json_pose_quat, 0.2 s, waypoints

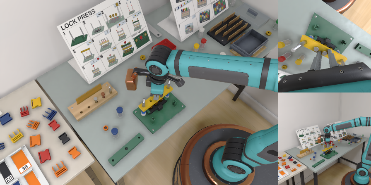R 494 29 103, 1 -2 -100, -37 93 -2, 22. Camera 304 525 949, 26 -47 -84, -88 -48 0
{"arm": {"position": [0.494, 0.029, 0.103], "rotation": [0.002, -0.189, 0.982, -0.009], "gripper": 0.022}}

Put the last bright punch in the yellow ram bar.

{"arm": {"position": [0.517, 0.040, 0.113], "rotation": [0.002, -0.189, 0.982, -0.008]}}
